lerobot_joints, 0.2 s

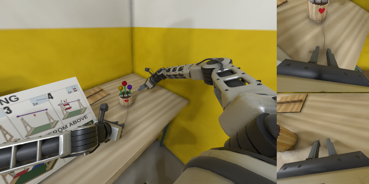R joints 91 57 -120 61 -27 37 -69, 606 -385 815, 56 45 -70, 62 -79 -1, 25. L joints 79 16 -104 114 -148 52 66, 393 -115 818, 43 -58 -70, -80 -60 1, 25. Torso joints 328. Base. Camera 114 -47 1217, 68 -44 -59, -54 -84 0
{"right_j1.pos": 91.3, "right_j2.pos": 57.2, "right_j3.pos": -119.7, "right_j4.pos": 61.4, "right_j5.pos": -27.2, "right_j6.pos": 36.7, "right_j7.pos": -68.8, "right_grip.pos": 23, "left_j1.pos": 79.1, "left_j2.pos": 16.2, "left_j3.pos": -103.5, "left_j4.pos": 113.5, "left_j5.pos": -147.8, "left_j6.pos": 52.1, "left_j7.pos": 65.5, "left_grip.pos": 23, "t1.pos": 328.2, "forward.pos": 0.0, "left.pos": 0.0, "turn_left.pos": 0.0}

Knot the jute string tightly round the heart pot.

{"right_j1.pos": 91.4, "right_j2.pos": 57.3, "right_j3.pos": -119.7, "right_j4.pos": 61.7, "right_j5.pos": -27.3, "right_j6.pos": 36.6, "right_j7.pos": -68.8, "right_grip.pos": 23, "left_j1.pos": 79.2, "left_j2.pos": 16.0, "left_j3.pos": -103.4, "left_j4.pos": 113.6, "left_j5.pos": -147.7, "left_j6.pos": 52.2, "left_j7.pos": 65.5, "left_grip.pos": 23, "t1.pos": 328.2, "forward.pos": 0.0, "left.pos": 0.0, "turn_left.pos": 0.0}
